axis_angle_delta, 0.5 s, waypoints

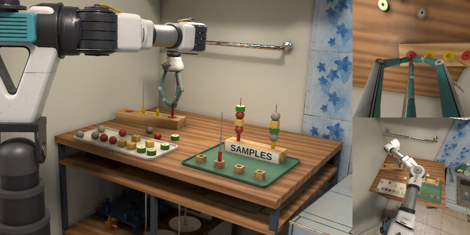R 688 -443 95, 0 0 -100, 86 52 0, 8, tips 0 -12 199, 8 5 198, -8 5 198. Base. Camera -1043 -327 501, 96 -7 -26, -7 -100 2

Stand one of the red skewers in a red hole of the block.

position: 0.0 0.0 -1.5; rotation: -0.07 -1.00 0.00 0.1; gripper: 0.0; thumb: 0.0 0.7 -0.2; index: -0.8 -0.5 -0.3; middle: 0.8 -0.5 -0.3
base: 0.0 0.0 0.0
